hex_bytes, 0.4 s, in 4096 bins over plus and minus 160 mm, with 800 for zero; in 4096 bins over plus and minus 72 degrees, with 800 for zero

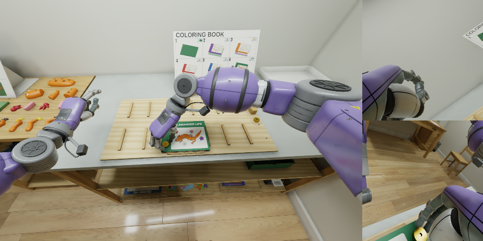R -56 417 249, 0 100 0, -80 0 -59, 25, tips 14 27 124, 24 66 125, 6 67 125, -11 42 58. L -320 344 355, 3 66 75, -3 75 -66, 0, tips 33 -78 95, 29 -110 121, 5 -40 64, -10 -38 59. Base. Head -3 49. Camera 458, 0 76 65, 100 0 0

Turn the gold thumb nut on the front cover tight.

7F58028008087FD3F0BBD80A80080D80080D80080080080080A7F283D800800800800800800FFF800800800800800800800800800800800800800800800800800
